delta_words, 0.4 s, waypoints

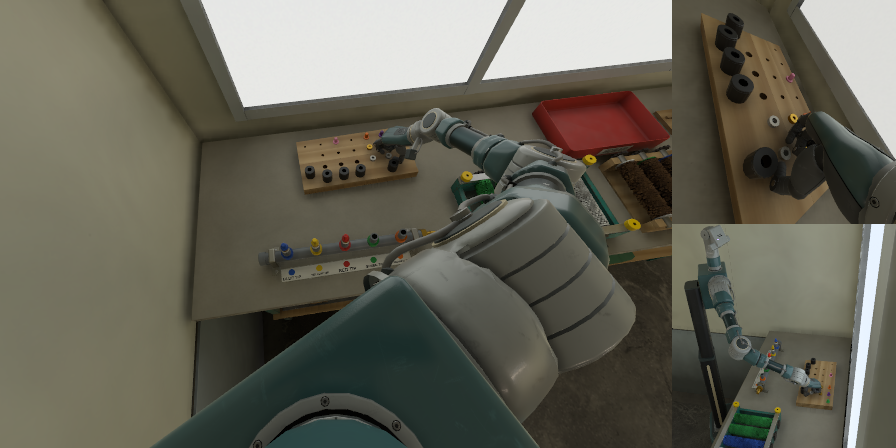R 175 729 569, 0 100 2, -82 -1 58, 18, tips 17 24 106, 17 70 107, 7 44 74, -10 41 66, -21 39 60. Base. Head -34 66. Camera 755, 0 91 40, 100 0 0

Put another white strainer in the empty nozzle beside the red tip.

R down 1 away 1 tipaway 0 close 9t500505500i500492501m500500500r500500499l500500500 B500500500
